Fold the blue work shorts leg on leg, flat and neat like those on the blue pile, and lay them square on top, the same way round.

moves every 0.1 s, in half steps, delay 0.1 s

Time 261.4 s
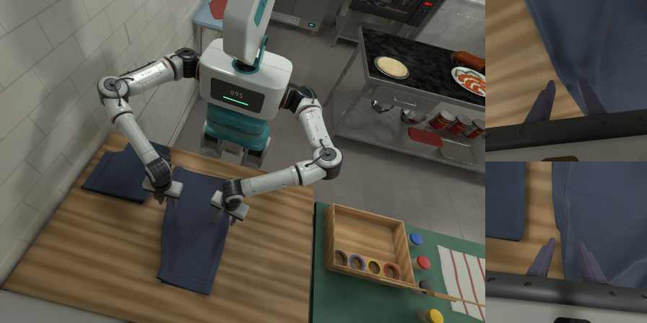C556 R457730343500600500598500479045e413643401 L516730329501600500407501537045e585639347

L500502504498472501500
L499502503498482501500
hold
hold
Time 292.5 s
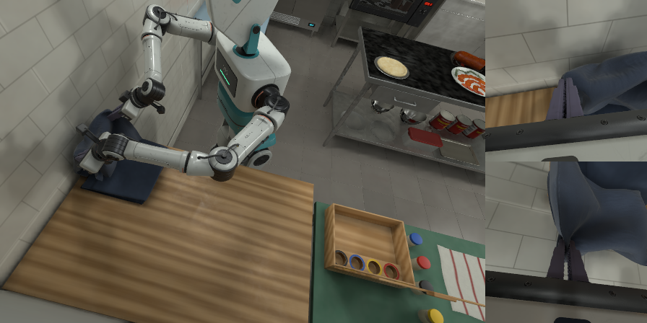C556 R394690415426567506491500400007e434623481 L384690364429566523526494596003e508648341

R534530493 L534530493
R536530494501502498500 L536532494
R536532494 L537532492501502498500
R537532492499500497500 L537530492
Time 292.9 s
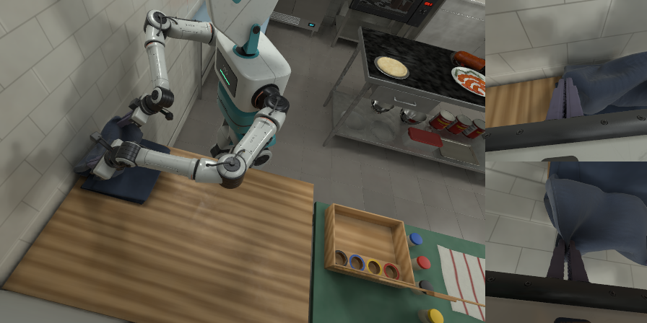C556 R402697413427568506491500400007e435627477 L392697362430567523526494596003e515650337

R537530492 L536530494499500497500
R536530494501500498500 L536530494
R536530494501500498500 L537530492501500498500
R536530494499500497500 L537530492501502496500
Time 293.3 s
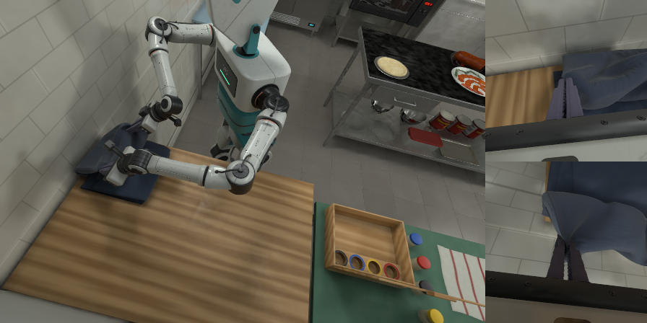C556 R410704411428569506491500400007e437630473 L400704360431568522526494597003e522652334

R537530492499500497500 L534530493
R534530493 L534530493499500497500
R537530492499502497500 L536530494499500497500
R537530492499502496500 L538532494499500496500
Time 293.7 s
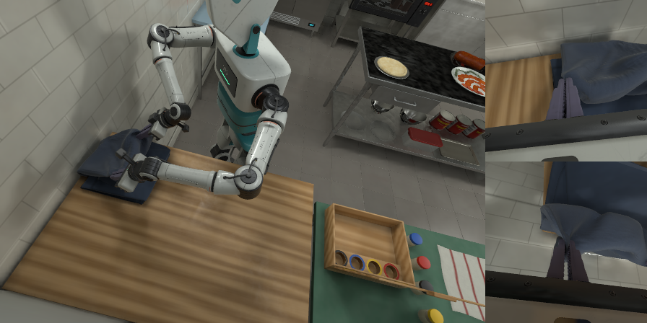C556 R418711410429570506491499400007e439634469 L408711359432570523526494596003e528654332

R539530492499500496500 L539532492
R536530494 L537530492499500497500
R536530494499500497500 L536530494499502496500
R534530493499500496500 L534528493
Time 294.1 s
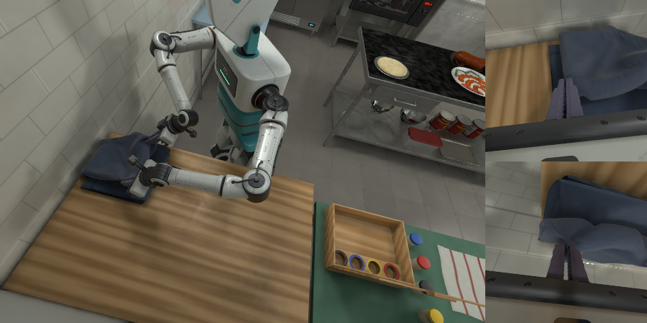C556 R427718408431572505491499400007e442639464 L416718357434572522525494597003e535655331

R532526492 L532526492499500496500
R530524493499500496500 L530524493e518494496
R527520495 L527520495499500496500e516496497
R525518496499500497500 L525518494e518502498
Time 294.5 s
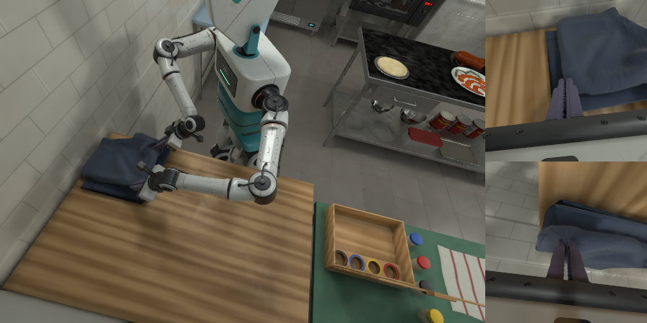C556 R433724406433574505491499400007e444642461 L423724355436573522525494596003e539655330

R523516495499500497500 L523518495499500497500
R518514496499500496500 L520516497499500496500
R518514496499500496500e501522498 L518512496
R518514496499500496500e498526499 L516512497499502497500
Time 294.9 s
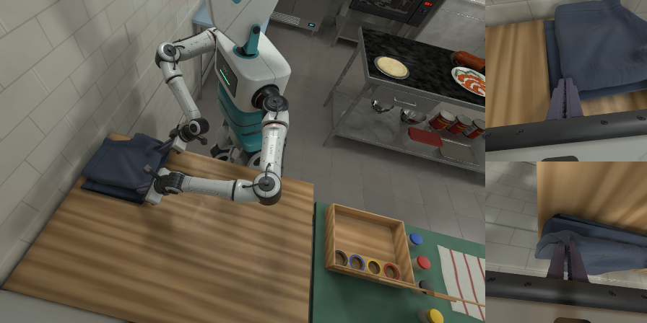C556 R438727405434575504491498400007e446646460 L428727355437575522525493597003e542656330

R514512496e499522502 L514512496499500497500
R510508497499502497500e500516500 L512508496499500496500
Re500512500
R504504499
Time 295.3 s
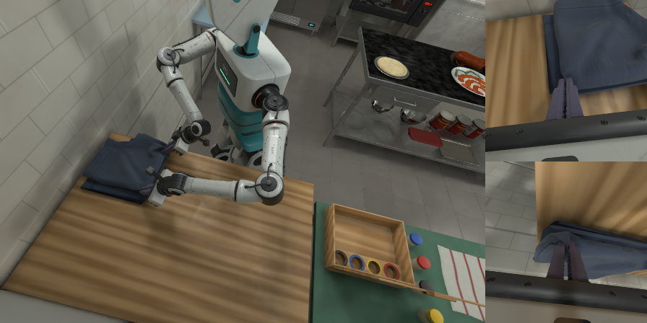C556 R440729405436576504490498400007e446649460 L430728354438576522526493596003e543656330

L503506499
hold
hold
R503498499 L503500497
R503492499 L504494495
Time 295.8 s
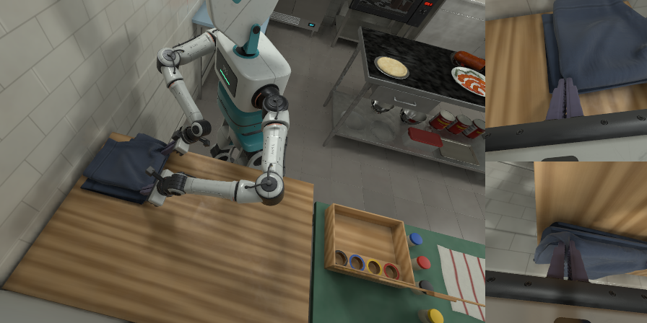C556 R441728405436577504491498400007e446649460 L430728354439576522526493596003e543656330

R503490499 L504492495
R500492500 L501490496
R500496500 L499492496
L500498494
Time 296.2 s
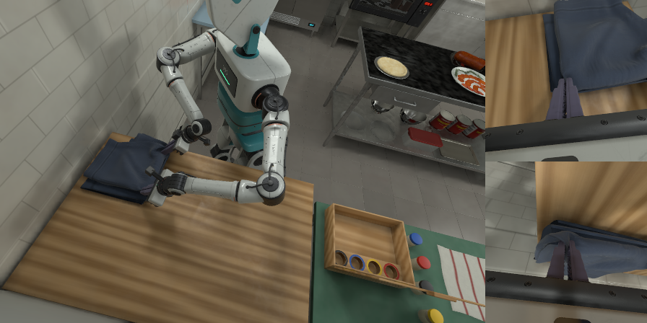C556 R441727405436577504491498400007e445648460 L431726353439576522526493596003e544655329

R501500498 L501500492
L503500492
R501500498 L503500491
L501500490
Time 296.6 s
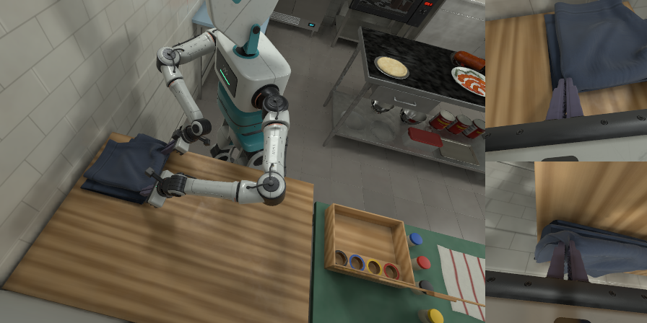C556 R441727404436577504491498400007e446648460 L431726352439576522526493596003e544655329

L500500489
L500500487
R501500498 L501500485
L501500485
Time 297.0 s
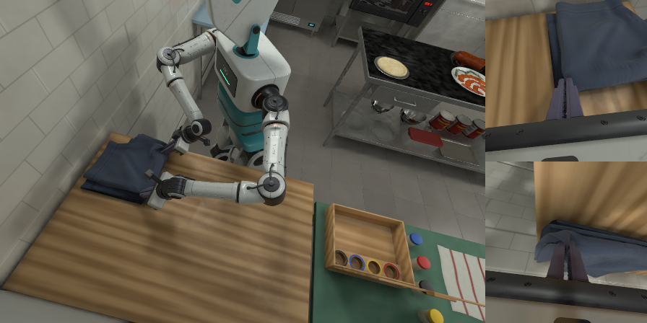C556 R441727404436577504491497400007e446648460 L431726350439576522526492596003e544655329

L502500484
Re497514503 L502500482
Le504496499
hold
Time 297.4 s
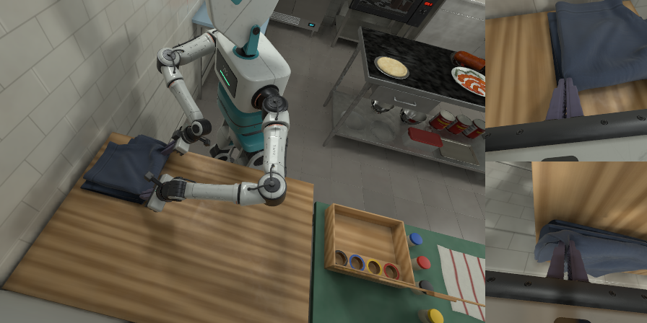C556 R441727403436577504491497400007e445650460 L432727348439576523526492596003e545656329

L498498489
hold
hold
R501500504
hold
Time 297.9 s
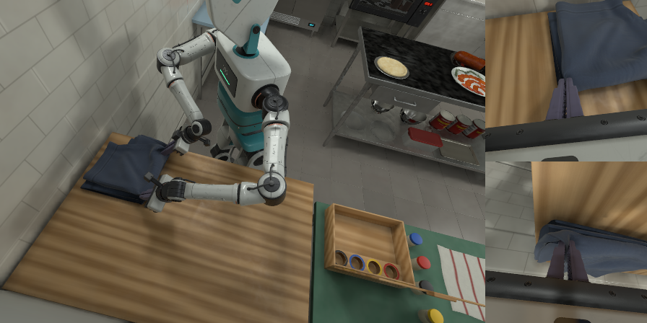C556 R441727403436577503491497400007e446649460 L431726348439576523526492596003e545655329

R500500500500500500500
hold
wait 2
R499502504502502501523
R500502506504502499500
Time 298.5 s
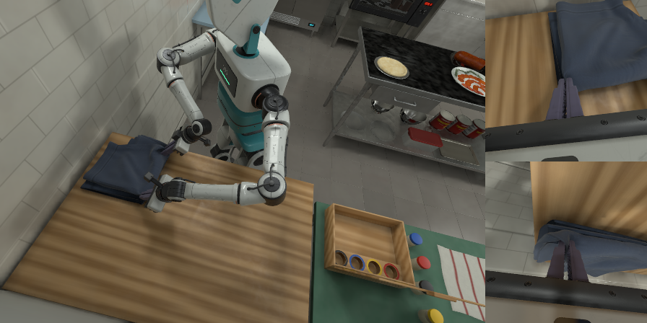C556 R441727403436577503491496400007e446649460 L431726348439576523526492596003e545655329

R499502508
hold
hold
L501500498
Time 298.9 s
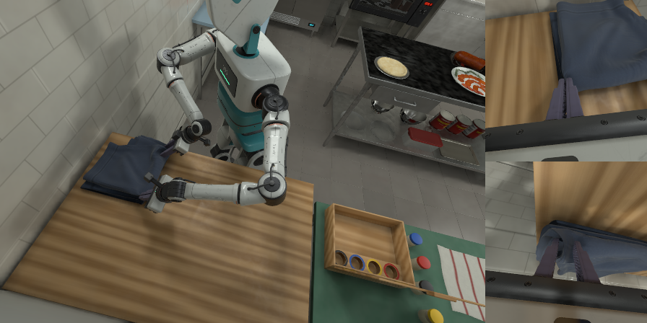C556 R441727404436577504491498400030e446650460 L431726347439576522526493596003e545655329

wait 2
R501502503 L500500500
R502502505
R501502509
R502500513
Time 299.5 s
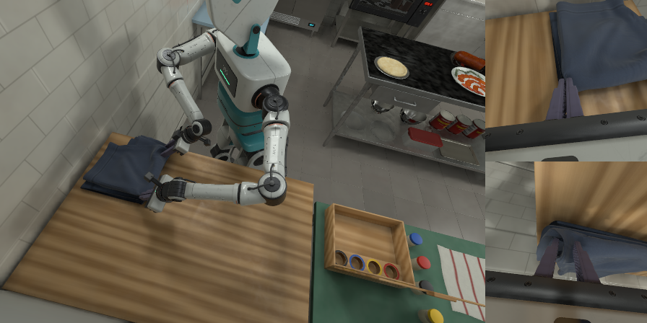C556 R442727404436577504491498400030e445650460 L431726348439576522526493596003e545655329

R502500518
R503500522
R502500524
R505502523 L501502498
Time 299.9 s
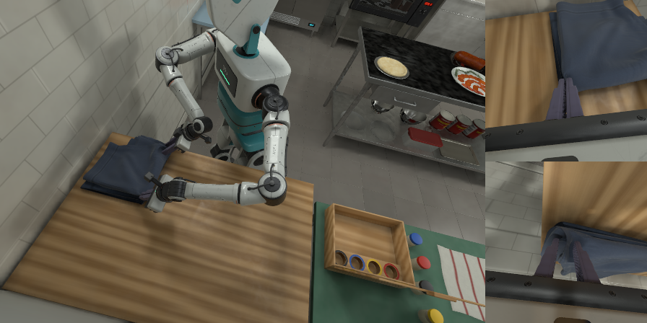C556 R442727409436577504491498400030e443649463 L431726348439576522526493596003e545655329

R505502523
R505500523
R503500520 L500502500
R504500518
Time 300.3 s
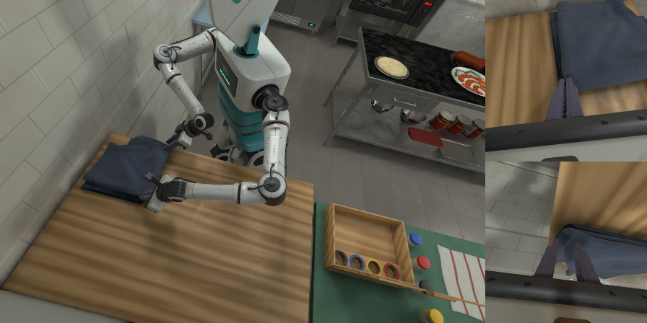C556 R443727414436577504491498400030e441648465 L431727348439576522526493596003e545655329

R505498515 L500502500500500500521
R507492511
R510484508
R511476506
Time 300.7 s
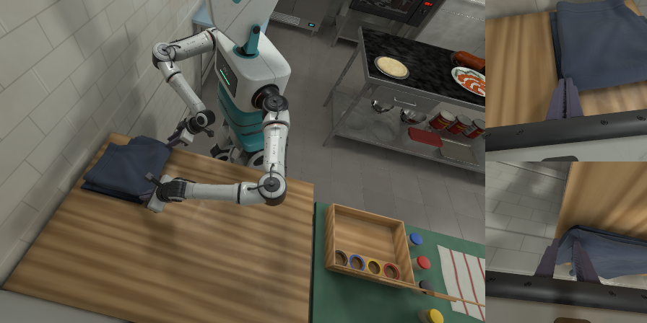C556 R445726417436577504491498400030e440647466 L431727348439576522525493596004e545655329

R509472505
R503470503
R501468503e502466501 L502498501
R499464504e504456499 L504494499
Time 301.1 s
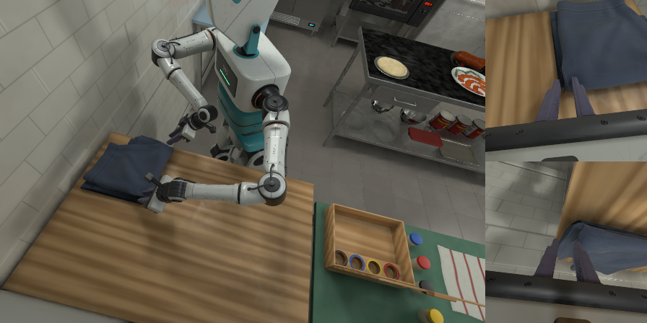C556 R446720418436577504491498400030e440642466 L431727347439576522525493596024e545655329

R499464502500500500530e503456503 L511486498
R497464503e505456504 L517480495
R497466503501498498500e504460506 L519476494
R499468504502496494500e495468515 L521474495
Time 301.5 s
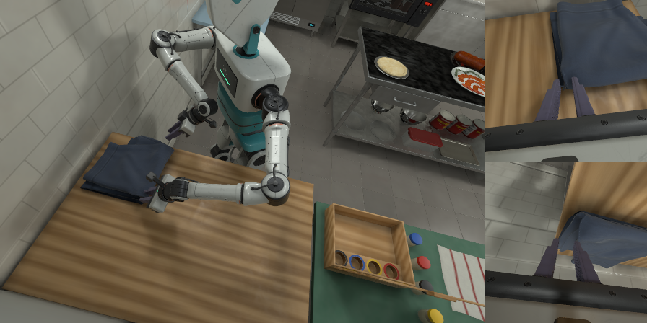C556 R446711418436577504491498400031e441632468 L434724347439576522525493596024e549654329

R498472506501494492500 L520474497
R496474505501492490500 L516476497499498502500
R492472504501492490500 L515478499497498503536
R492472506501494490500 L516478502
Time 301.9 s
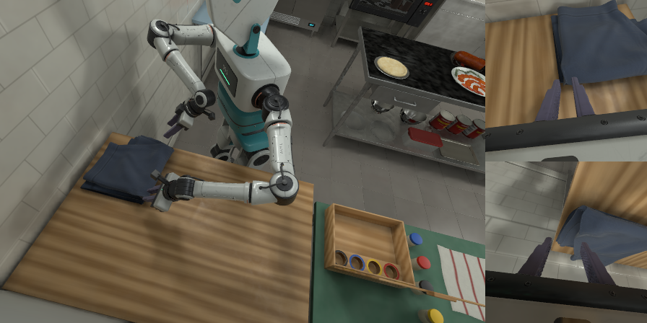C556 R445704419442582501497499400060e437628474 L439717346438576520525495597024e555651329

R491474507501494490500 L516478503499498502500
R491474507501492490500 L515478505499498502500
R489472507501492490500 L515478505499498502500
R487474508501492490500 L517478506499498504500
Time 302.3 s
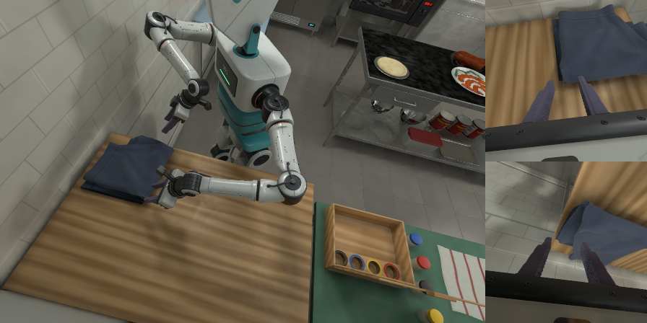C556 R443699421448585499502500400060e434625481 L442713347436575519523496597060e560650329

R484476509501494490500 L516478508
R483476511503494491500 L515476512499500502500
R483474511503492491500 L516476514499500502500
R483476511501492490500 L518478515499498504500
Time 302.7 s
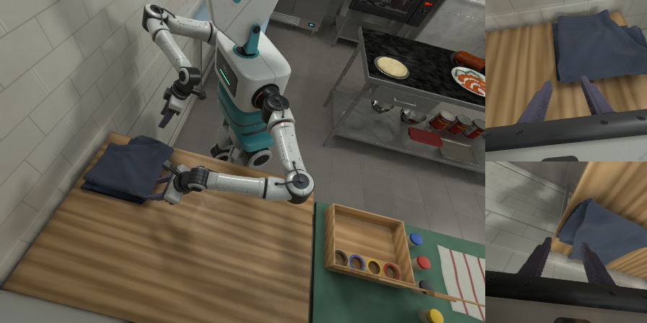C556 R439693423455589498508502400060e431623489 L446708349435574517523497597060e565649330

R481476512501494492500 L517478517
R478478514501494490500 L516476516497498501500
R477478511501492490500 L515476518497498501500
R476480513501492490500 L516476520499500504500
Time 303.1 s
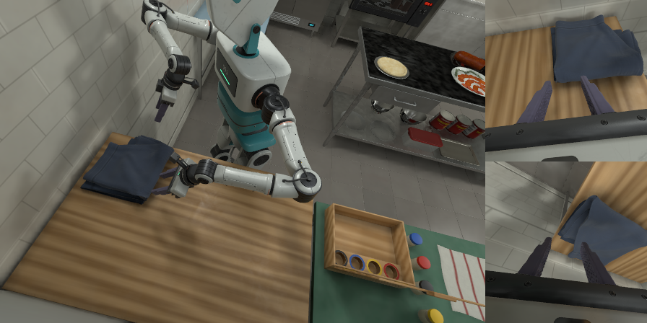C556 R435688426462593496514502401060e428623497 L450702352433573515521499598060e570648331

R476480515501494490500 L516476520499500504500
R476480515501494490500 L517476523499498502500
R473480516501492490500 L517476525499498502500
R471482517501492490500 L515476524499498502500
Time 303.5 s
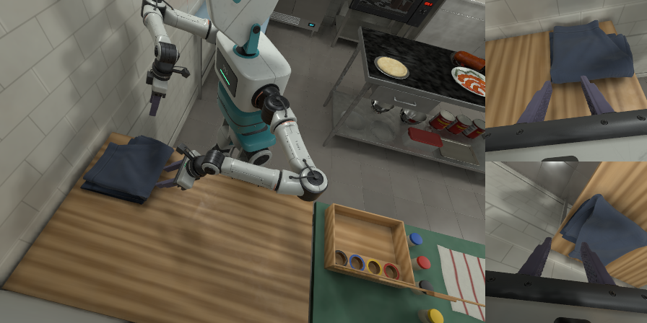C556 R430683429470595495519501402060e426623505 L453697357431571514520501598060e574647333

R476486515503494492500 L514480522
L507490511499500502500
R497498501500500500500
hold
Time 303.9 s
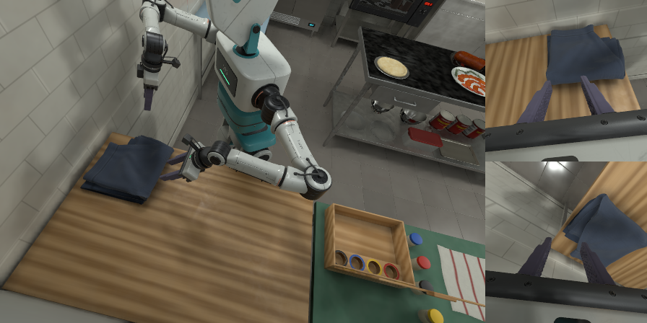C556 R426681431475597495523501403060e426624508 L456694361430570512519502598060e576647333

L500500500
R501502496500502500490 L496500501501500498490
R507508486500506500500 L488504498
R510516478500510500500 L480508495499500496500
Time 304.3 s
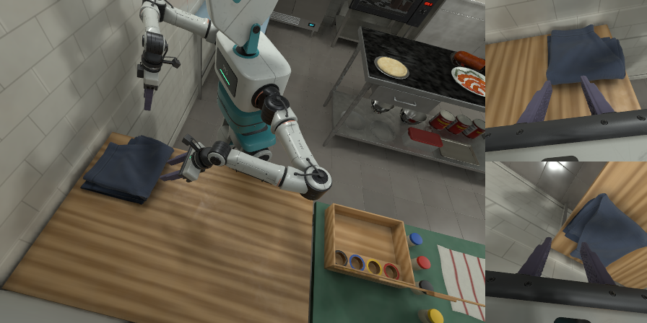C556 R426681431475597495522501402060e426624506 L455694361430571513519501598060e574647333

R512520472500512500500 L477512494
R512524470500514500500 L472514495499500496500
R516528467499516502500 L470518494498500493500
R514530465497516501500 L468520493499500491500
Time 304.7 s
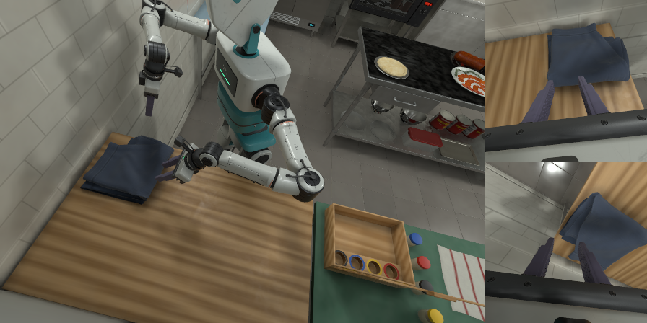C556 R429686425474597498512501401050e427625497 L449696360433573513519501598050e565647330

R514534465498518499500 L468522493499500491500
R514538467500520500500 L467524493498502493500
R514540465500520500500 L468526493498502493500e455498495
R514542467498520499500 L470528494500500494500
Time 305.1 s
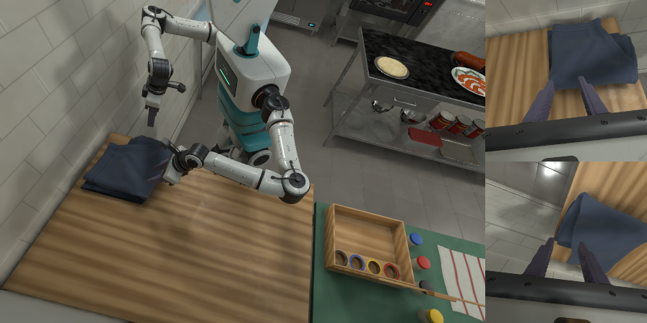C556 R432694417474597502497501400050e430629487 L442702358438578513521500598050e555648329

R512542470497520501500 L468528493498500493500
R512542472497518501500 L472530495499500491500
R510542472498514499500 L474528495498500493500
R509544475500510500500 L476528496499500496500
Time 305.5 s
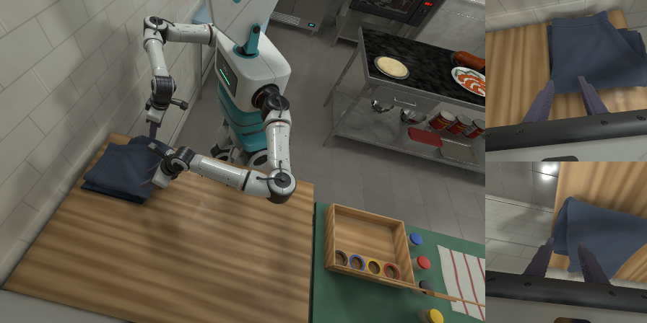C556 R435703410474597505482500402050e433634478 L435708357443581512521500598050e545649329

R507544479 L478530496
R507540481 L480528497
R505538485 L482526498
R505536487 L486526497
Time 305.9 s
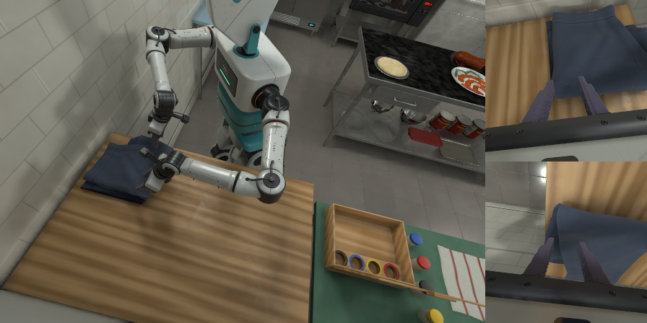C556 R436714405474596506479501402050e435639473 L430715356444582512521499598050e540651330

R502530488 L488522498
R503524492 L492516499
L496508499
hold
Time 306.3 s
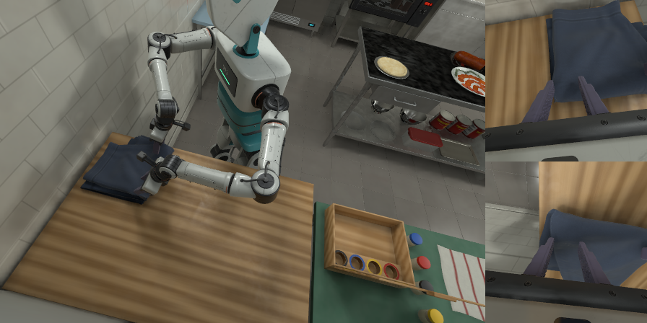C556 R437719403474596506479500402050e436642471 L428719356444582512521499598050e538653330

hold
hold
R498500499 L500500500
R498504499 L500504500
R500508500 L500508500
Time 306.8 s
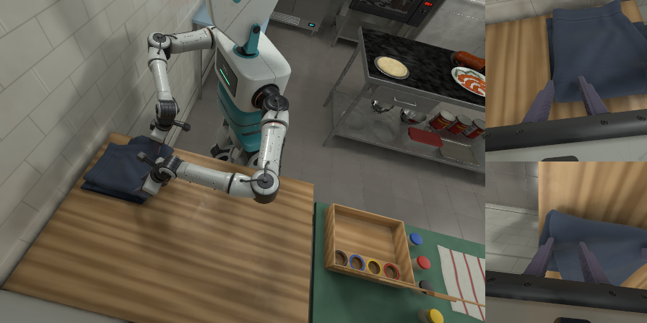C556 R437719403474596505479500402050e436642471 L428719355444582512521500598050e538653330

R502510501 L500508500
R500512500 L500508500
R500512500 L500510500
R500510500 L500510500
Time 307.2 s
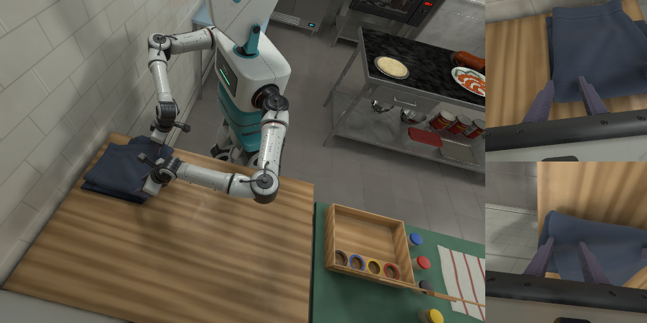C556 R437721403474596506479500402050e436643471 L428721355444582512521500598050e538654330

R500510500 L500510500
R500510500 L500510500
R500510500 L500510500500498500500
R500510500 L500508500
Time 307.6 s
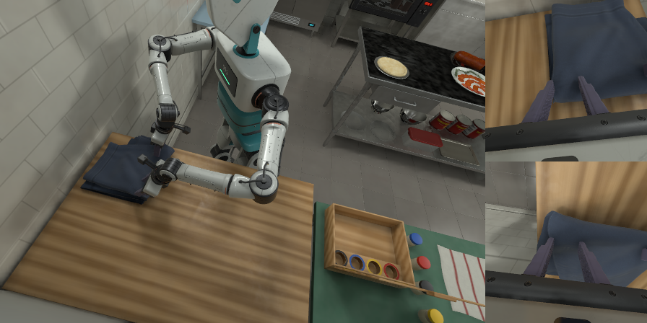C556 R437724403474596506480500402050e436644471 L428723355444582512521500598050e538654330

R500510500 L500508500
R500510500 L501510498
R500512500 L501510498
R500512500 L500510500
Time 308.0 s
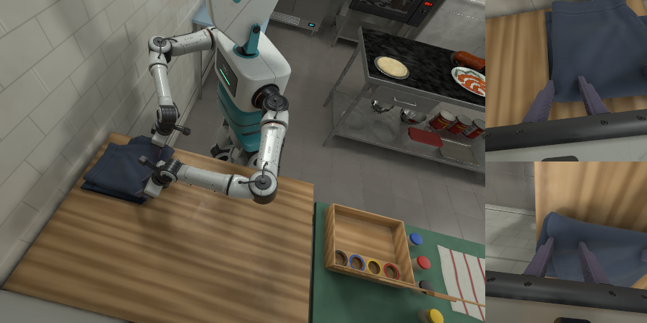C556 R437726403474596506480500402050e436646471 L428725355444582512520500598050e538655330

R500510500 L500510500
R500510500 L500510500e498494499
R500510500 L500510500e498494499
R500510500 L500508500e500502500
